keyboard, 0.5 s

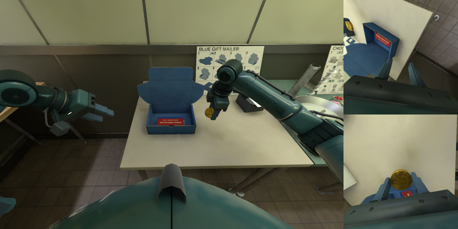R 186 393 399, 1 99 13, -7 13 -99, 54. L -238 314 300, 41 82 41, -88 47 -7, 44. Base. Head 0 46. Camera 515, 0 72 70, 100 0 0

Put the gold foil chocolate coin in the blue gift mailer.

R> a126 i2 q4 x3
